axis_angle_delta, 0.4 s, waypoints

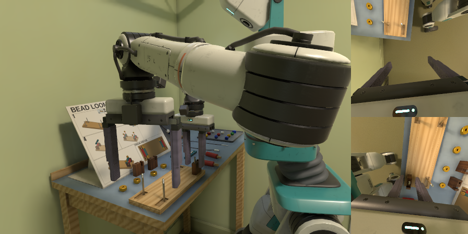R 301 45 61, 0 0 -100, 95 -31 0, 41. L 350 360 149, 0 0 -100, -100 3 0, 128. Base. Camera 165 774 358, 26 -95 -18, -97 -26 -4

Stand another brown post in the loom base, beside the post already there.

right position: 0.2 -3.3 4.2; rotation: -0.40 0.56 0.73 0.3
left position: -0.1 0.0 0.0; rotation: -0.16 0.82 -0.54 0.6
base: 0.0 0.0 0.0
